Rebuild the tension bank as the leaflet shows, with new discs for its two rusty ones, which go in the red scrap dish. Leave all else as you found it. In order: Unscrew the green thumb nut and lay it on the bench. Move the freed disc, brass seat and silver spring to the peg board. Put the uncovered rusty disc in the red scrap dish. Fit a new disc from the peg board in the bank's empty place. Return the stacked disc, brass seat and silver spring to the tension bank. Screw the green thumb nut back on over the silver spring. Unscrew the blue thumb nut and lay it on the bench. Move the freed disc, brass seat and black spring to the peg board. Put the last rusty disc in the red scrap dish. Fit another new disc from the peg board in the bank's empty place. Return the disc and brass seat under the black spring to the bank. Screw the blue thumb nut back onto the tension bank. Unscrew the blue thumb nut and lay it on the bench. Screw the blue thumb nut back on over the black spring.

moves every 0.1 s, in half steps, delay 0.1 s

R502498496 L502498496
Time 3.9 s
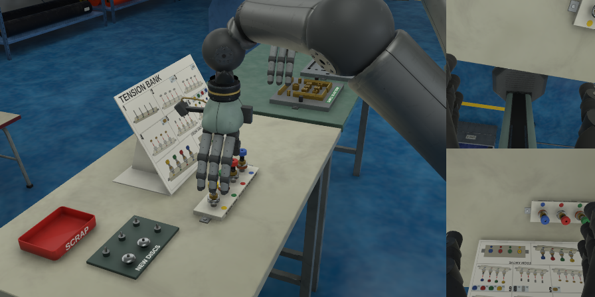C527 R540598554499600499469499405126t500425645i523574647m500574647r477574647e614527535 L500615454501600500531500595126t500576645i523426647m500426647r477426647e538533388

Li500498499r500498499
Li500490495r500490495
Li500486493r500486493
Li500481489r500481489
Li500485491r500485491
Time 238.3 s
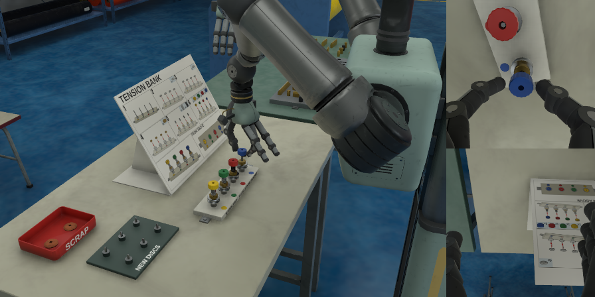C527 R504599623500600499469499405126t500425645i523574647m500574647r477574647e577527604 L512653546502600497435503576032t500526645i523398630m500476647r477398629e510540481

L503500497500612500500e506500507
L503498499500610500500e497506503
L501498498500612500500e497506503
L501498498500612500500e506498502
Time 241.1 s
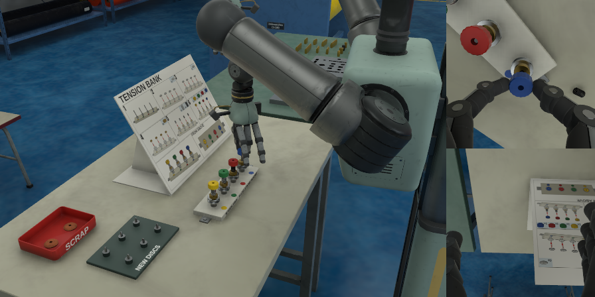C527 R504599623499600499469499405126t500425645i523574647m500574647r477574647e578527604 L512653546501600497455503589022t500521645i523414640m500481647r477412640e500552480

L502498496500382500500e481530494
L503498499500384500500
L503498497500386500500e492512494
L502498496500386500500e492506492
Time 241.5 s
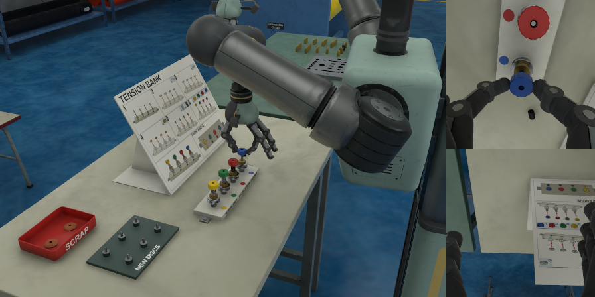C527 R504599623499600499469499405126t500425645i523574647m500574647r477574647e578527604 L512653546503600499403503522021t500521645i523414640m500482647r477413640e495559478

L502498496500386500500e494504493
L502498496500388500500e494504493
L502498496500388500500
L502498496500388500500e497502497
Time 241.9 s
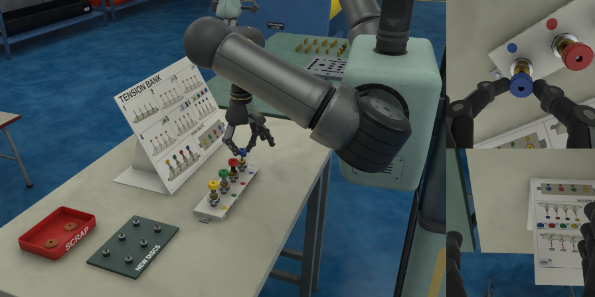C527 R504598623499600499469499405126t500425645i523574647m500574647r477574647e578527604 L512653546503600502426503432021t500521645i523414640m500482647r477413640e493561476

L502498496500388500500
L503498497502388501500e502498501
L503498497502388501500e502496501
L503496497500394500500t500496499m500506498e505494504
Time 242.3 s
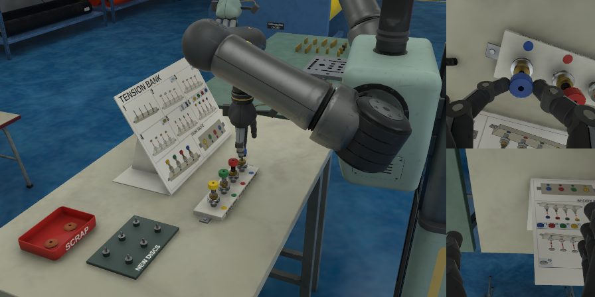C527 R504599623500600499469499405126t500425645i523574647m500574647r477574647e578527604 L512653546500600503492503400021t500521645i523414640m500482647r477413640e493560476

L503498497500416500500t500499500m500502500e510484506
L503498497500452500500t500501500m500500499e511482505
L503498497500520500500m500499500
L502498496500580500500t500501500
